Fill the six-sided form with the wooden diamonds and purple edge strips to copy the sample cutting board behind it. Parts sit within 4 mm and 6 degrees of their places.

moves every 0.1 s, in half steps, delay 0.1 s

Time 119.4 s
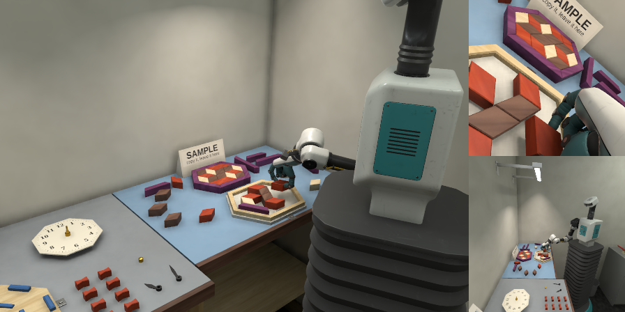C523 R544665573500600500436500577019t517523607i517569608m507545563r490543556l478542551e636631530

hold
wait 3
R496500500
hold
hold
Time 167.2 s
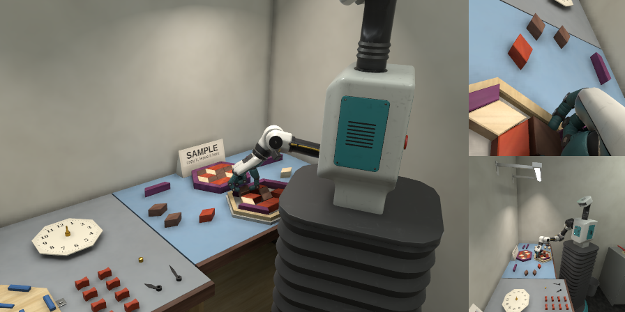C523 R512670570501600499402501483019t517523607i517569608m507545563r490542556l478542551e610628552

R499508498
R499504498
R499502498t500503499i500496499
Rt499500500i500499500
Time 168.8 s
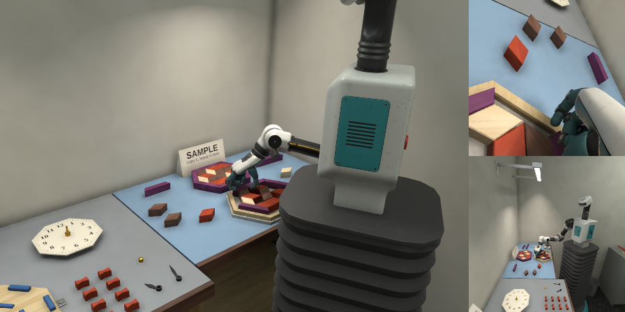C523 R508667570501600497401500488027t516517607i516576607m507544574r490540564l478539559e603631551

R384484519484542500500i500495500
R372488519482546501500t500502500i500496500
R372492519483548503500t500501500
R375494519482548506500t500501500
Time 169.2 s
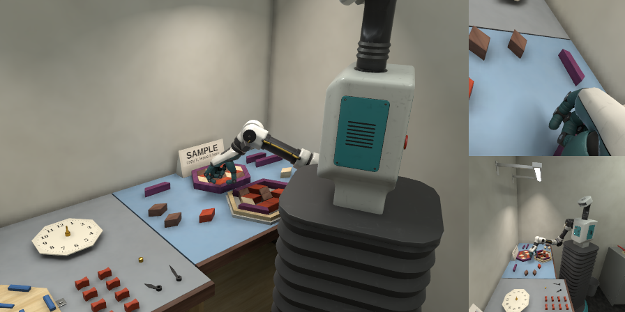C523 R481665575497598483402500522019t517523607i517570607m507544574r490540566l478539559e574636542

R376496521483548507500t500500499i501498499m500500499
R374498522483548507500t500502500i500501500m499500500
R377502518486548508500t500501500i500498500m500500499
R377504518488548511500t500504499i500497499m500500498r500501498l501501498
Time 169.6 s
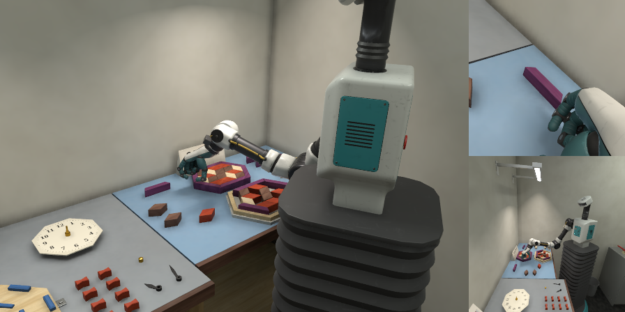C523 R459664578487596474412501548017t517524606i517569607m506544574r490540566l478539559e550631537

R386508518489546513500t500501500i500501500m500500501r500501500l501500500
R402510515491540512500m500500501r500500501
R425512511493530508500t500499501r500500501
R453512507497520506500l500500501
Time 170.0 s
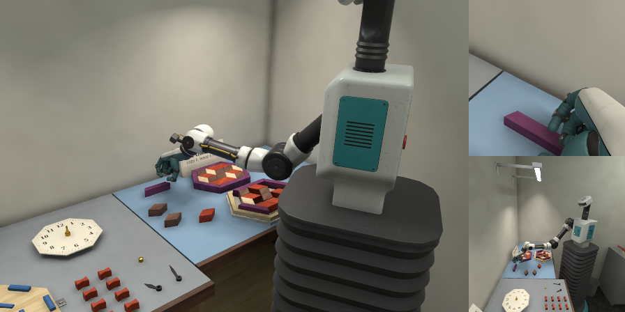C523 R436667582472592471430501572016t517525606i517569607m506543574r490540566l479539559e533620535

R477508504500512504500
R494504501
hold
R502498499
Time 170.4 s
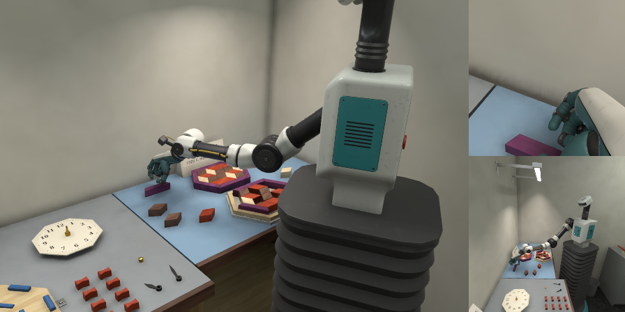C523 R431668583468591473435500576017t517525607i517570607m506543574r490541566l479539560e530618535

hold
hold
hold
hold
R503494498
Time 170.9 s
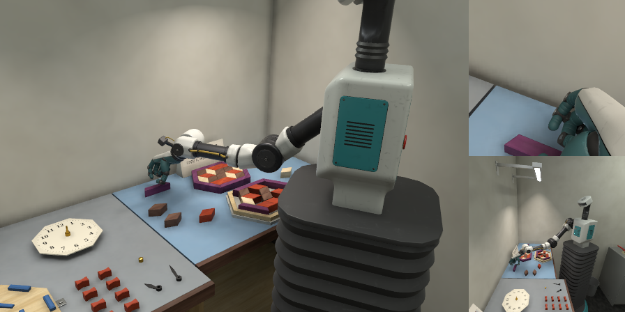C523 R431669583468591473435500576017t517525607i517570607m506543574r490541566l479539560e530618535

R505494497
hold
hold
hold
R501510497
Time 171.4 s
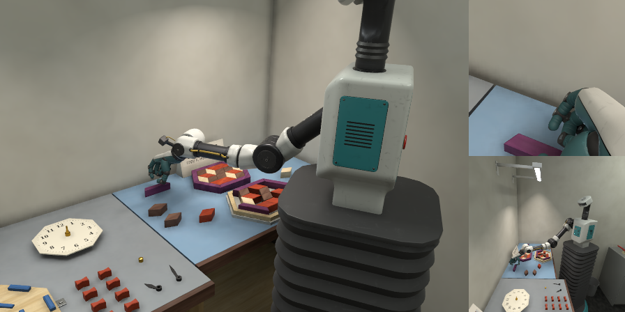C523 R431668583468591473435500576017t517525607i517570607m506543574r490541566l479539560e531618535

R502522496
R502530496
R501524497t500505500i500496501
R501514497
